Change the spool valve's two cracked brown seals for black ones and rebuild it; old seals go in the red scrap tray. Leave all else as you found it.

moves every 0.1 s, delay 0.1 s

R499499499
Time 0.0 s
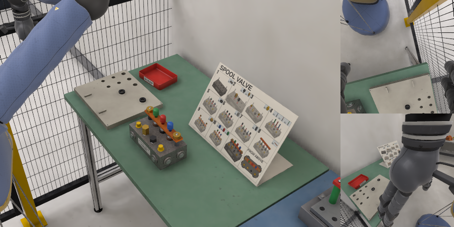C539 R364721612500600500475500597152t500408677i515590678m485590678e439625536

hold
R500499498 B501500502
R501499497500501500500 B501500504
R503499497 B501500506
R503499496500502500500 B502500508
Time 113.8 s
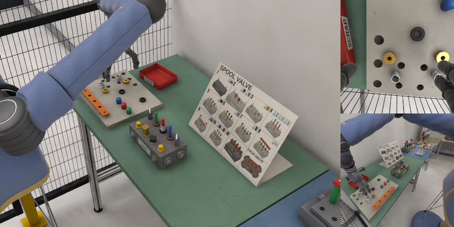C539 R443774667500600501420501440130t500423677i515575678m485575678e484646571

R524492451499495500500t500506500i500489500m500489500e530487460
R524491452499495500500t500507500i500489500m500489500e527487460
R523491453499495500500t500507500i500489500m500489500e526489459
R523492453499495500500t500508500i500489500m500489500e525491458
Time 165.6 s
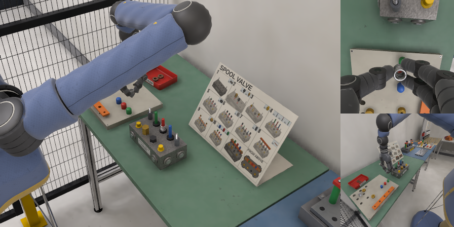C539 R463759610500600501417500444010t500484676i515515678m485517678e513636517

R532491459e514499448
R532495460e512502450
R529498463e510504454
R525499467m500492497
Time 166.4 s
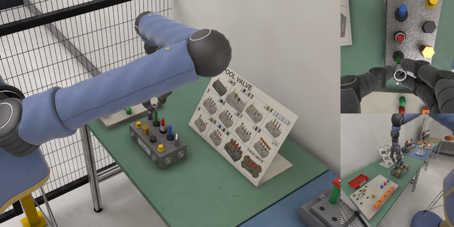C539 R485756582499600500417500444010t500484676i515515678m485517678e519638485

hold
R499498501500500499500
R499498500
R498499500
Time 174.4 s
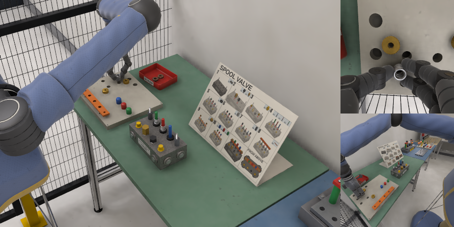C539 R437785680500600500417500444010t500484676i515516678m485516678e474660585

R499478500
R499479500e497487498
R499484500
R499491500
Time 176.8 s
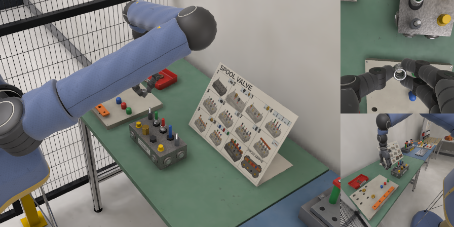C539 R475758608500600501417501444009t500484676i515516678m485516678e514637512

R524488452e511497446
R524490452e509499446
R524493452e508503446
R524497452e507506445
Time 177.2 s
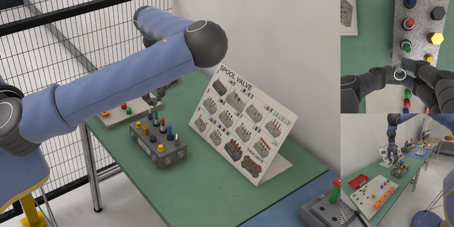C539 R486754586500600501417500444009t500484676i515516678m485516678e519636488

R524501452e506510446
R523503455e504511450
R520503460e502511456
R514502471e500507468
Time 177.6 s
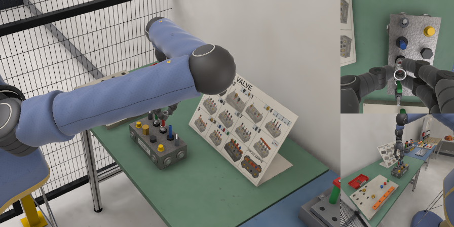C539 R496756567499600501417500444009t500484676i515516678m485516678e520640465

R508500482e500506479
R503499492
hold
hold
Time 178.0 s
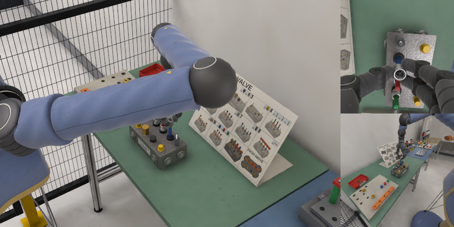C539 R499756562500600500417500444009t500484676i515516678m485516678e520641460

hold
R498502500
R498506500
R498509500
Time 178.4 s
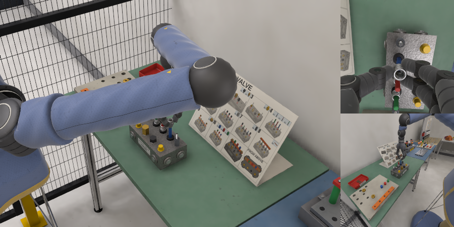C539 R499758562500600500417500444009t500484676i515516678m485516678e520642460

R498510501
R498515501
R499520500
R499522500e504511503
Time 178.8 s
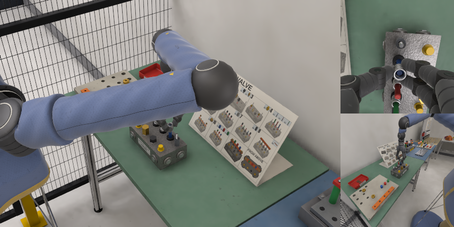C539 R499765562500600500417500444009t500484676i515516678m485516678e522646462

R499520500
R498514500
R498509500
hold
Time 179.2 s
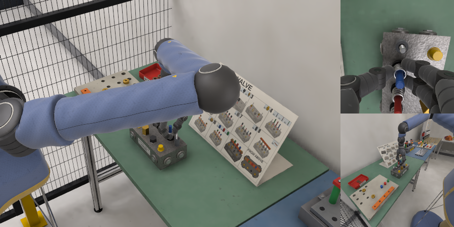C539 R499772562500600500417500444009t500484676i515516678m485516678e523649464

hold
hold
Rt500506498i500495498m500494498
Rt500502499i500498499m500498499
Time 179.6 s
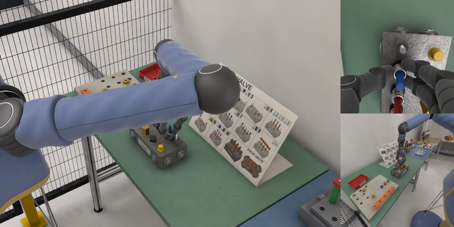C539 R499772562500600500417500444009t500484676i515516678m485516678e523649464

Rt500499500i500501500m500501500
Rt500498500i500502500m500502500
Rt500497500i500504500m500503500
Rt500497500i500504500m500504500
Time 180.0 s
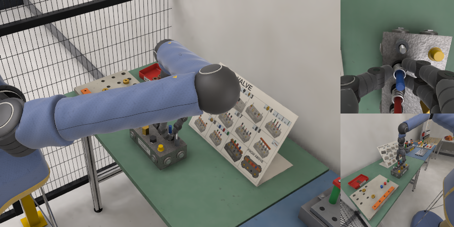C539 R499772562500600500417500444014t500481677i515518678m485518678e523649464

Rt500497500
Ri500502500
R499498500t500496500i500504500m500504500
R499492500t500496500i500504500
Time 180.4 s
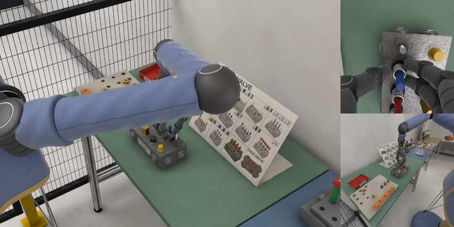C539 R499772562500600500417500444021t500478677i515521678m485521678e523649464

R498484500m500503500
R498472500
R497465502t500496500i500504500m500504500
R490470512t500492500i500508500m500508500e495483508
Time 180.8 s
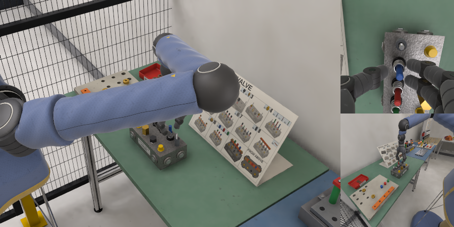C539 R498762562500600501417500444028t500474677i515525678m485525678e522645461

R482482524e497485526
R474496536e499491542
R470506541e500498550
R468509542e500502552
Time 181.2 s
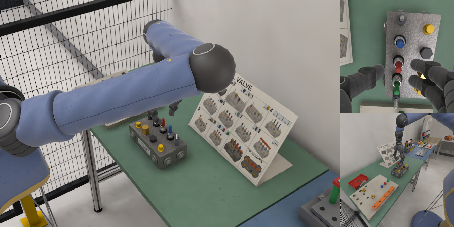C539 R489759576500600500417500444042t500467677i515532678m485532678e520639479

R467509541e498503551
R465509539e496504549
R462508536e494505548
R459508533e493506547
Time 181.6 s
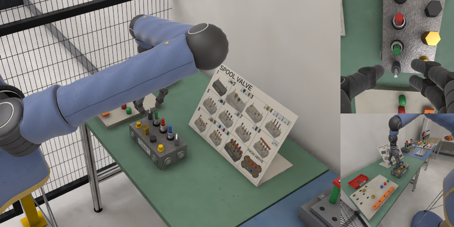C539 R474764593500600499417500444043t500467677i515532678m485532678e518640503

R457508530e491506546
R455509528e489506546
R454509527e487506545
R454508528
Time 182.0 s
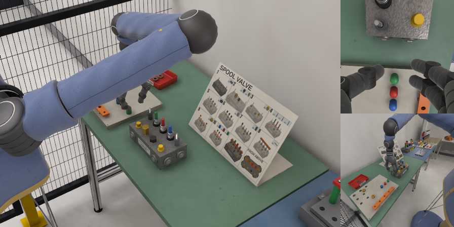C539 R455768606501600500417500444043t500467677i515532678m485532678e512641524

R455508528
R455508527
R454508527e479508544
R454508528e477508544
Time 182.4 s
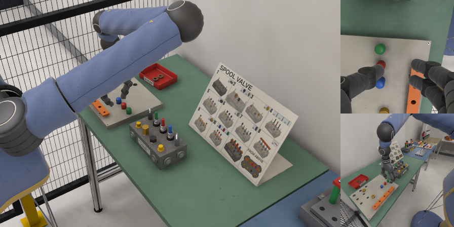C539 R436772618500600500417500444043t500467677i515532678m485532678e503644545

R455508528e477511542
R459507525e477510537
R463507521e479509532
R472505516e484507523
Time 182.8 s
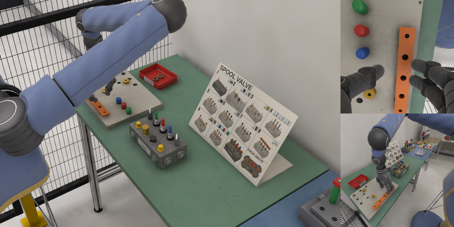C539 R419776629500600500417500444043t500467677i515532678m485532678e492647563

R482503510
R491500505
hold
hold
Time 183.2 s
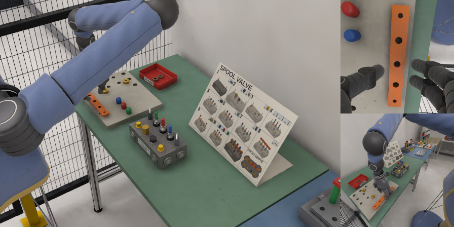C539 R414777632500600500417500444043t500467677i515532678m485532678e488648567

hold
R499504500
R499511500
R499517501
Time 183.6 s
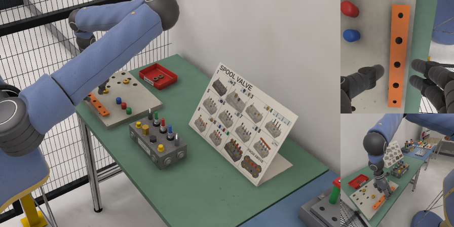C539 R414779632500600500417500444043t500467677i515532678m485532678e489650567

R499520501
R499518500
R498511499
R498505499
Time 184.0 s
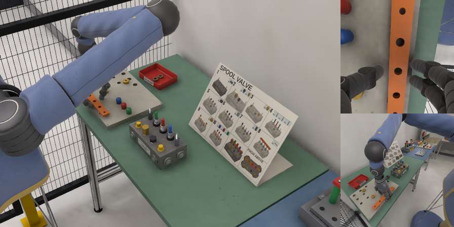C539 R414786632500600500417500444043t500467677i515532678m485532678e489655569

R498501500
hold
Rt500504500i500496500m500496500
Rt500505500i500495500m500495500
Rt500505500i500495500m500495500
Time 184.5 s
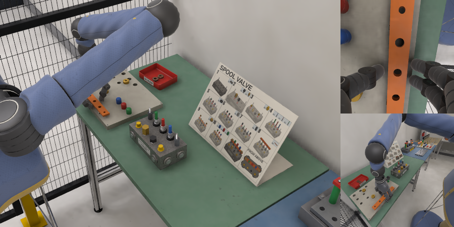C539 R414787632500600500417500444039t500468677i515531678m485530678e489656569

Rt500505500i500499500m500499500
Rt500505500i500501500
Rt500505500i500501500
Rt500502499i500497499m500497499
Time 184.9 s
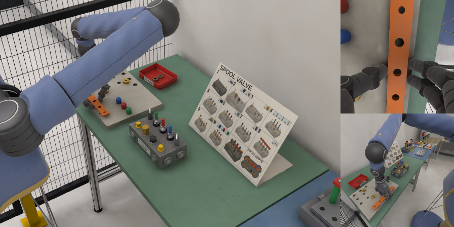C539 R414787632500600500417500444032t500474677i515529678m485529678e489656569

Rt500503499i500495499m500495499
hold
R499499500m500495499
R499498500t500504499i500495499m500493499
R499495500t500505498i500495499m500493498
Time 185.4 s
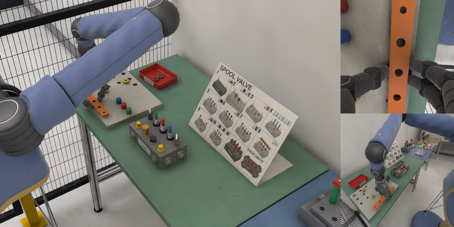C539 R414787632500600500417500444029t500476676i515527678m485527678e489656569

R499490500t500507498i500494499
R499482500t500508498m500494499
R498477500t500508497i500493498e500484494
R498478500t500509497m500493498
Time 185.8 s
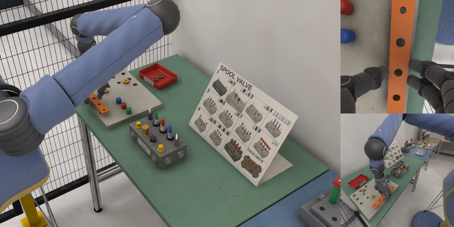C539 R414780632500600500417500444028t500476676i515527678m485527678e489651567

R499484500t500510497i500491498m500491498
R499492500
Rt500511496i500490497m500490497
hold
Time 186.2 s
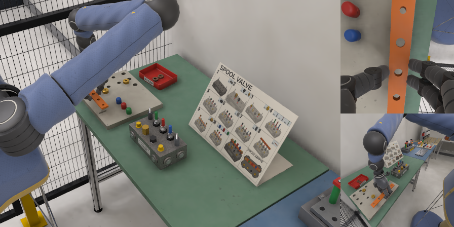C539 R414777632500600500417500444027t500476676i515526678m485526678e489648567

Rt500513495i500490497m500489497
R500498499
R505496496t500515495i500489497m500488497
R511493491
R521489482t500516494i500487496m500487496
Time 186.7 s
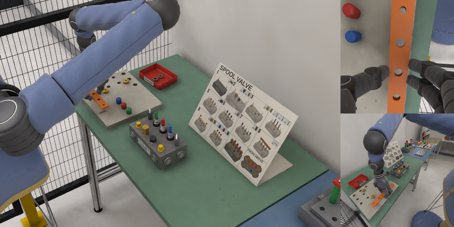C539 R416776631500600500417500444027t500477676i515526678m485526678e491647564

R530486475e524490464
R537484470t500517493i500486495m500485495e526488457
R540482468e527488452
R541481468t500518493i500485495e526489449
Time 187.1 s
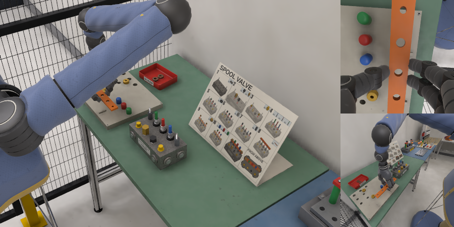C539 R430770619500600501417500444026t500477676i515526678m485526678e502642545

R540482468e523491449
R540483468e521491448
R541482468e519491446
R541481467e517492444
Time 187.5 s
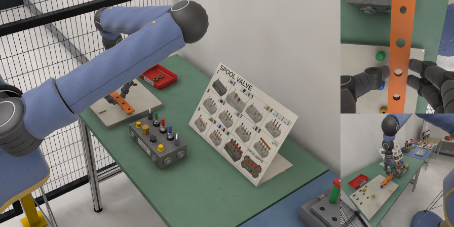C539 R448763605500600501417500444026t500477676i515526678m485526678e512638522

R540482468e514494446
R541483467e512496446
R541485468e510498447
R542491468e509502448
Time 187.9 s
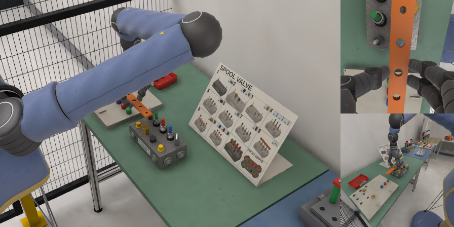C539 R467756591500600501417500444026t500477676i515526678m485526678e517635498

R542498467e509508449
R539505469e508512455
R534508473e506513463
R525507480e504510473
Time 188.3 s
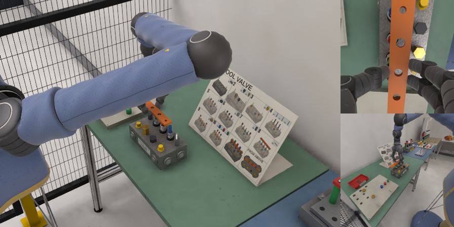C539 R485756577499600501417500444026t500477676i515526678m485526678e520639478

R515504487
R506501495
hold
hold
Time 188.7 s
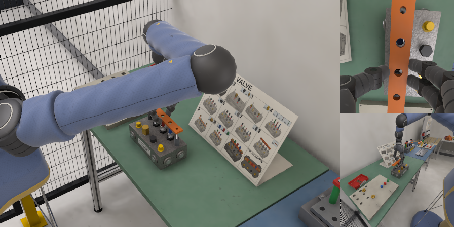C539 R491759572499600500417500444026t500477676i515526678m485526678e521641473

hold
R499502499
R499507500
R499509500
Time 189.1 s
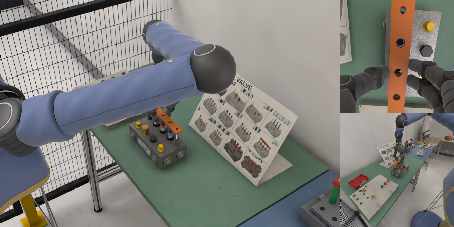C539 R491760572500600500417500444026t500477676i515526678m485526678e521642474

R498510500
R498512500
R498513500
R499511500
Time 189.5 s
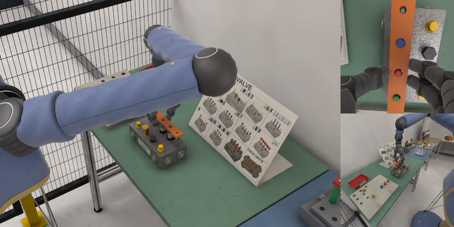C539 R491765572500600500417500444026t500477676i515526678m485526678e523645475

R499508500
R498504500
hold
hold
